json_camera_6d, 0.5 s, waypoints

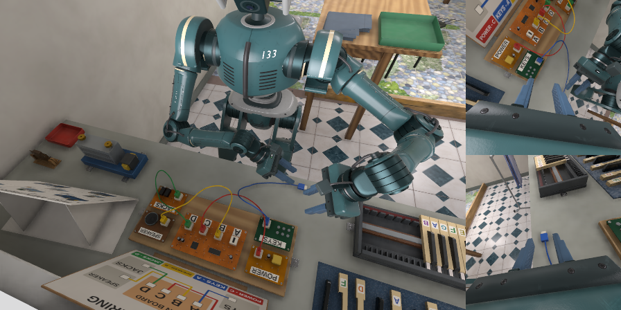R 197 68 825, 80 53 26, -32 76 -57, 38. L 193 117 613, -42 40 82, 5 -89 46, 38. Base. Camera 770, -5 -61 -79
{"right": {"position": [0.197, 0.068, 0.825], "rotation": [0.502, -0.373, -0.780, -0.317, 0.760, -0.568], "gripper": 0.038}, "left": {"position": [0.193, 0.117, 0.613], "rotation": [-0.906, -0.232, -0.353, 0.049, -0.887, 0.459], "gripper": 0.038}, "base": [0.000, 0.000, 0.000]}

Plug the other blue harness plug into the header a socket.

{"right": {"position": [0.200, 0.076, 0.831], "rotation": [0.503, -0.373, -0.780, -0.319, 0.758, -0.568], "gripper": 0.038}, "left": {"position": [0.243, 0.100, 0.609], "rotation": [-0.846, -0.501, -0.182, 0.337, -0.766, 0.547], "gripper": 0.038}, "base": [0.000, 0.000, 0.000]}
